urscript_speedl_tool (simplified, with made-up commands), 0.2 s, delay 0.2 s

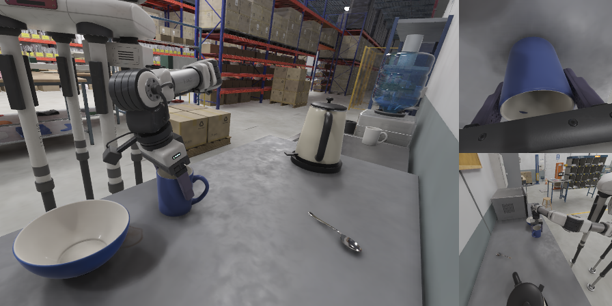R -99 263 442, 24 94 24, -72 0 69, 79. Camera 321, 3 37 93, 100 -8 0

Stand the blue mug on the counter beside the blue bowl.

speedl(in_tool([0.000, 0.000, 0.000, 0.00, 0.00, 0.00]), a=5)
rq_move(11)
